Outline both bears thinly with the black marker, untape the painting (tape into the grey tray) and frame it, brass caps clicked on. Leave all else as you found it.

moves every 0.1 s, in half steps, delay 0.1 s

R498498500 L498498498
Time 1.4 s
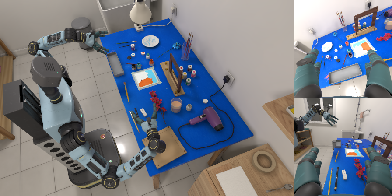C555 R483740395470508595595493530112t519434631i519566631m481566631r481434631e439773315 L421719514581553526510531406112t519566631i519434631m481434631r481566631e307722508

L500498498
L504494500494502504500
R498500498 L512490501486504507500e542512536
L520484497475506515500e576516557
L529480487467512523500e605518571
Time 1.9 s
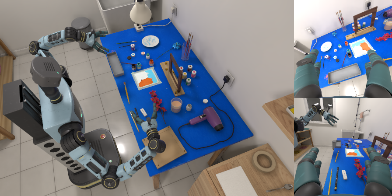C555 R483740395470508595595493530112t519434631i519566631m481566631r481434631e439773315 L422718514580556523508527404112t519566631i519434631m481434631r481566631e313723513

L531478475465518530500
L530478463466522537500
L522478455472524537500
L516482459481522531500
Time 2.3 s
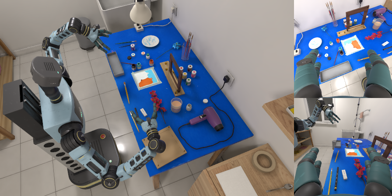C555 R483740395470508595595493530112t519434631i519566631m481566631r481434631e439773315 L427715510570571503495508400112t519566631i519434631m481434631r481566631e334724523

L507486468489516520500
L503492482494510510500
L498496492498504504500
hold
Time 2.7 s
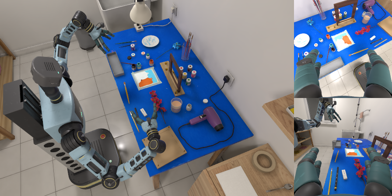C555 R483740395470508595595493530112t519434631i519566631m481566631r481434631e438773315 L428713504561579491486500401112t519566631i519434631m481434631r481566631e343724525

L498500500
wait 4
L496498498
hold
hold
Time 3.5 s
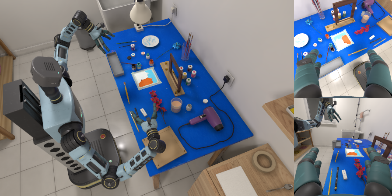C555 R483740395470508595595493530112t519434631i519566631m481566631r481434631e439773315 L428713504561579491486500401112t519566631i519434631m481434631r481566631e343724525

hold
hold
Re501482480
Re502456452
Re503432432
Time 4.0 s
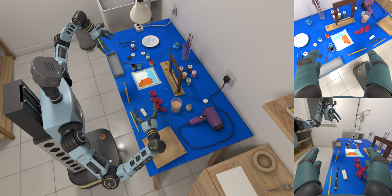C555 R483740395470508595595493530112t519434631i519566631m481566631r481434631e439771312 L428713504561579491486500401112t519566631i519434631m481434631r481566631e343724525

Re503418428
Re503412436
R500498498e504412446
Re504418458
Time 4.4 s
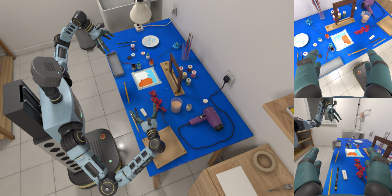C555 R483740395470508595595493531112t519434631i519566631m481566631r481434631e439757301 L428713504561579491486500401112t519566631i519434631m481434631r481566631e343724525

R500500498e503440472
hold
R500500498
hold
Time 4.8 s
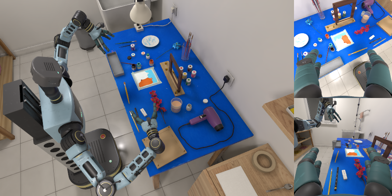C555 R483740395470508595595493531112t519434631i519566631m481566631r481434631e439749297 L428713504561579491486500401112t519566631i519434631m481434631r481566631e344724525

hold
hold
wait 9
R504494490492514504500 L509518474504508504500t500492500i500508500m500508500r500492500e510496500
R513488483484526507500e477472473 L522536451508516508500t500488500i500512500m500512500r500488500
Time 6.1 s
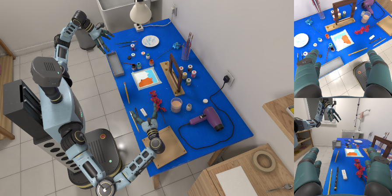C555 R484740395471508595595494530112t519434631i519566631m481566631r481434631e439749297 L428713504560579491485500401112t519564631i519435631m481435631r481565631e344724525

R519484477478536509500e470460465 L531550429510524510500t500488500i500512500m500512500r500488500
R521484475476538509500e469456467 L535554423509526512500t500489500i500511500m500511500r500489500
R521482475474538509500 L536554422509526512500t500489500i500511500m500511500r500489500
R521482477473538511500 L535554423511526513500t500489495i500511497m500511497r500489497
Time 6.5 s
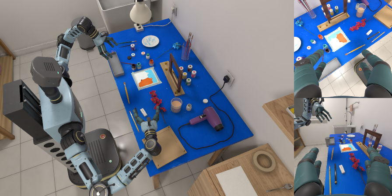C555 R488738391490520597600502509112t519434631i519566631m481566631r481434631e434741291 L434722492553584488472504404083t519549631i519450631m481450631r481550631e352724526

R521482477473538511500 L535554423511526513500t500489488i500511491m500511491r500489491
R521482477475540511500 L535556423511528513500t500484482i500514485m500514485r500486485
R521482475473540511500 L536556422509528512500t500486485i500515483m500515483r500485483
R521482477473538511500 L536556422509526512500t500489489i500513486m500513486r500487486
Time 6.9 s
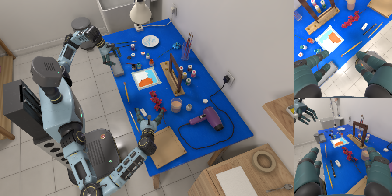C555 R492736387510535593599508486112t519434631i519566631m481566631r481434631e429729287 L440731479545588486457508410049t519530615i519466619m481466619r481534619e364725525

R521482477473538511500 L535554423509526512500t500491494i500509490m500509490r500491490
R521482479476538509500 L535554423509526512500t500493497i500509495m500509495r500491495
R521484479476538509500 L535554423511526513500t500497498i500507497m500507497r500493497
R521484479475540511500 L536556422511526513500t500497500i500503499m500503499r500497499
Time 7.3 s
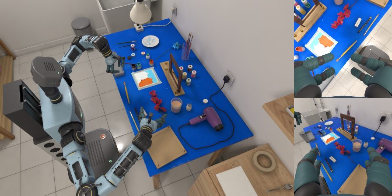C555 R496733384527549583593510465112t519434631i519566631m481566631r481434631e428727287 L446741466536592486443509418028t519522609i519477610m481477610r481523610e378726521

R523484477473540511500 L535556423512526511500t500499500i500501499m500501499r500499499
R525484477473542511500 L535556423510526510500t500496498i500505497m500505497r500495497
R525482479473540511500 L535554423510526510500t500499500i500501500m500501500r500499500
R523482481473540511500 L535554423509526512500i500501500m500501500r500499500
